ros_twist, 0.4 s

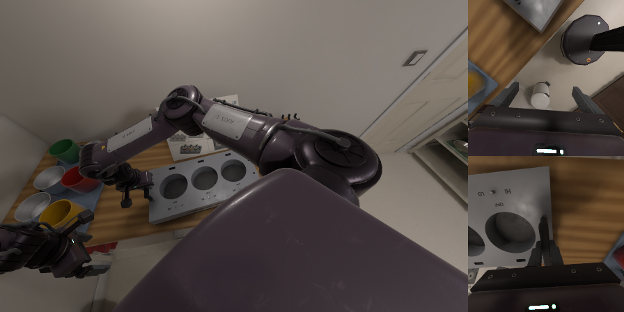R 563 -18 135, 17 -11 -98, 54 84 0, 15. L 435 195 214, 0 -1 -100, -100 -1 0, 110. Base. Head -49 55. Camera 105 -53 762, 37 -44 -82, -76 -65 0

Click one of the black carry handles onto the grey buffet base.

right_twist: {linear: {x: 0.000, y: 0.001, z: -0.028}, angular: {x: 0.00, y: 0.00, z: 0.00}}
right_gripper: {position: 0.000}
left_twist: {linear: {x: 0.000, y: 0.000, z: 0.000}, angular: {x: 0.00, y: 0.00, z: 0.00}}
left_gripper: {position: 0.110}
cmd_vel: {linear: {x: 0.000, y: 0.000}, angular: {z: 0.000}}
head: {pan: 0.00, tilt: 0.00}
